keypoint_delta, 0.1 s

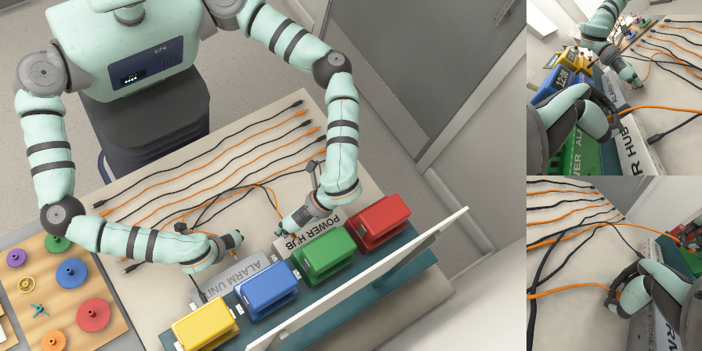R 12 1278 385, -5 100 9, 89 0 46, 0, tips 14 32 90, 16 44 93, 6 38 53. L 148 1176 398, -7 100 7, 76 1 65, 0, tips 13 -33 90, 16 -45 92, 6 -38 53. Base. Camera 1290, 7 91 41, 100 -8 0

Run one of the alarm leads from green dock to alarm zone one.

R501500498496499499504499503t504521485i505479482m500500500 L501500498t505479485i505520482m500500501 B500500500
